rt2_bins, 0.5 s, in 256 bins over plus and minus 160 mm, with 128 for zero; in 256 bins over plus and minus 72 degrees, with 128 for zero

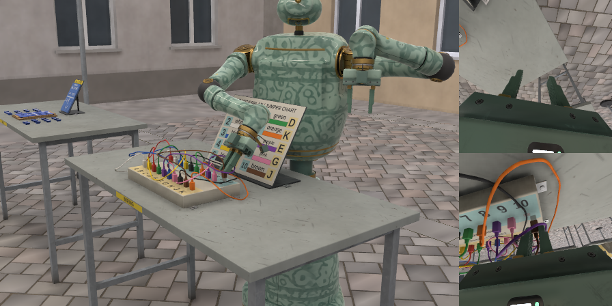R 567 9 943, 61 -21 -77, 34 94 2, 14. L 372 378 1145, 16 5 -99, -35 94 -1, 50. Base. Camera 1866 924 1395, -80 -55 -24, -57 82 -1

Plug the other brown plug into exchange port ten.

0 130 127 124 126 125 129 255 128 128 128 128 128 128 139 128 128 128
